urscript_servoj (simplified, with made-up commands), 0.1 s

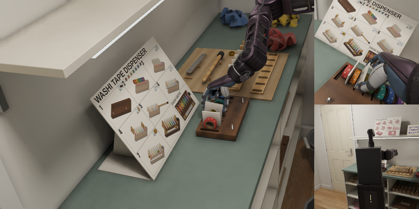R joints 83 18 -106 95 31 -67 118, 574 42 72, 20 26 -94, 96 -26 13, 37, tips 13 7 105, 13 74 105, 6 38 53, -9 34 48, -18 34 43. Torso joints 659. Base. Camera 530 1129 785, 18 -83 -53, -98 -12 -14
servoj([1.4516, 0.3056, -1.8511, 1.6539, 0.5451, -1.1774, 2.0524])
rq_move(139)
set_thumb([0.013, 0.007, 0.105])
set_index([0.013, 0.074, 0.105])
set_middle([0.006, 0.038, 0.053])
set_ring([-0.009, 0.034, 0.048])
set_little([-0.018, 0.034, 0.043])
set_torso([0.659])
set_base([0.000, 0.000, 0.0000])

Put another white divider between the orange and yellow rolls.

servoj([1.4593, 0.2995, -1.8695, 1.6572, 0.5455, -1.1748, 2.0717])
rq_move(187)
set_thumb([0.014, 0.022, 0.103])
set_index([0.014, 0.060, 0.106])
set_ring([-0.008, 0.034, 0.048])
set_torso([0.660])
